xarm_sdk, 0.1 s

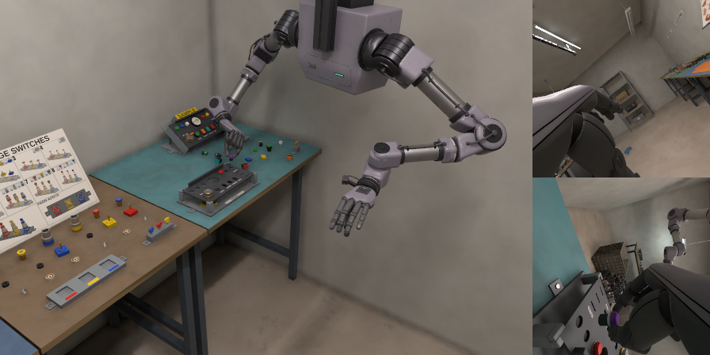R 215 -362 113, 55 36 -76, -38 91 16, 5, tips 15 32 124, 22 60 125, 5 45 63, -12 43 56, -28 40 50. L 378 374 228, 60 22 -77, -72 -26 -64, 96, tips 15 12 123, 26 -105 124, 5 -106 125, -16 -106 122, -40 -102 103. Base. Camera 1211 1053 981, -56 -67 -49, -77 64 1
right.set_servo_cartesian([215.4, -361.7, 113.3, 167.8, 39.4, -165.5])
right.set_gripper_position(48)
right.move_thumb(14.7, 32.0, 123.9)
right.move_index(21.6, 59.6, 124.8)
right.move_middle(5.0, 45.1, 62.6)
right.move_ring(-11.8, 42.7, 55.7)
right.move_little(-27.8, 40.3, 50.3)
left.set_servo_cartesian([378.4, 373.9, 227.6, -140.0, 0.0, -70.2])
left.set_gripper_position(850)
left.move_thumb(15.0, 12.0, 123.1)
left.move_index(25.9, -105.5, 124.4)
left.move_middle(5.0, -106.2, 125.3)
left.move_ring(-16.1, -106.3, 121.7)
left.move_little(-39.7, -102.0, 103.2)
base.move(0.0, 0.0, 0.0)

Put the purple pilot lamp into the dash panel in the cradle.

right.set_servo_cartesian([215.2, -362.7, 106.3, 167.8, 39.4, -165.4])
right.set_gripper_position(0)
right.move_thumb(17.8, 45.1, 119.8)
right.move_index(20.6, 46.8, 120.0)
right.move_middle(5.0, 44.3, 63.1)
right.move_ring(-11.6, 41.9, 56.4)
right.move_little(-27.4, 39.6, 50.8)
left.set_servo_cartesian([378.4, 373.4, 227.4, -140.0, -0.1, -70.2])
base.move(0.0, 0.1, 0.0)
